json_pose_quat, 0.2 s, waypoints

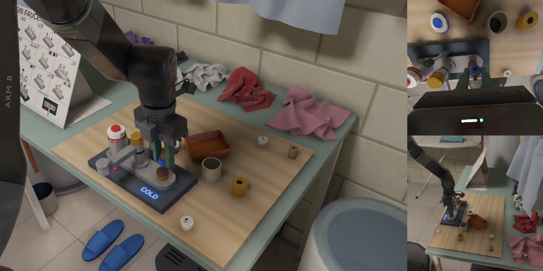R 491 159 110, 1 0 -100, 7 -100 0, 26. Base. Camera 119 -284 619, 59 52 -61, 66 -75 1
{"arm": {"position": [0.491, 0.159, 0.110], "rotation": [0.001, 0.999, 0.033, 0.003], "gripper": 0.026}, "base": [0.000, 0.000, 0.000]}

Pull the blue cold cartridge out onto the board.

{"arm": {"position": [0.514, 0.098, 0.084], "rotation": [0.001, 0.999, 0.033, 0.002], "gripper": 0.018}, "base": [0.000, 0.001, 0.000]}
